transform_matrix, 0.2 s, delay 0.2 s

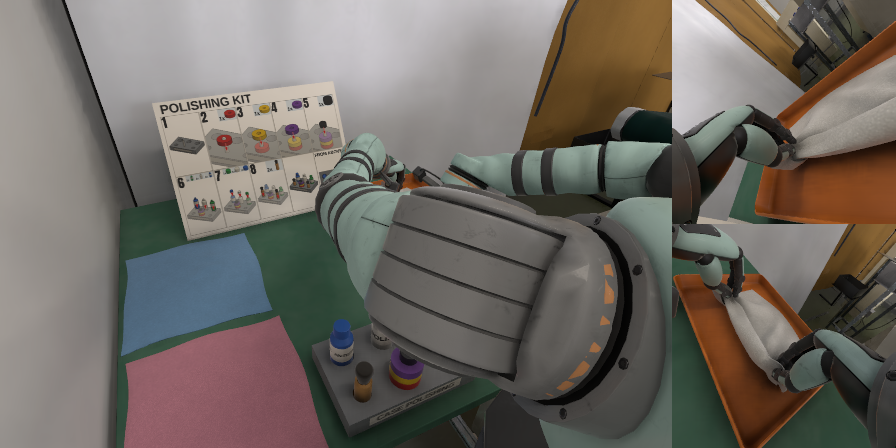R 590 158 39, 6 38 -92, 84 -52 -17, 0, tips 14 37 102, 18 49 105, 3 48 104. L 732 240 41, 25 -8 -96, -80 54 -25, 0, tips 13 -38 102, 20 -47 105, 4 -48 104. Base. Camera -117 299 532, 81 8 -58, 10 -99 0
right matrix: 0.547 0.835 0.056 0.590 0.762 -0.524 0.381 0.158 0.348 -0.166 -0.923 0.039; gripper: 0.000; thumb: 0.014 0.037 0.102; index: 0.018 0.049 0.105; middle: 0.003 0.048 0.104
left matrix: -0.542 -0.802 0.252 0.732 -0.837 0.542 -0.077 0.240 -0.075 -0.252 -0.965 0.041; gripper: 0.000; thumb: 0.013 -0.038 0.102; index: 0.020 -0.047 0.105; middle: 0.004 -0.048 0.104
base: 0.000 0.000 0.000

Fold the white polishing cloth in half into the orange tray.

right matrix: 0.532 0.845 0.059 0.584 0.757 -0.505 0.415 0.167 0.381 -0.176 -0.908 0.028; thumb: 0.015 0.048 0.097; index: 0.017 0.037 0.100; middle: 0.003 0.044 0.102
left matrix: -0.554 -0.809 0.199 0.727 -0.829 0.559 -0.037 0.249 -0.081 -0.185 -0.979 0.030; thumb: 0.015 -0.051 0.096; index: 0.017 -0.033 0.099; middle: 0.004 -0.044 0.103
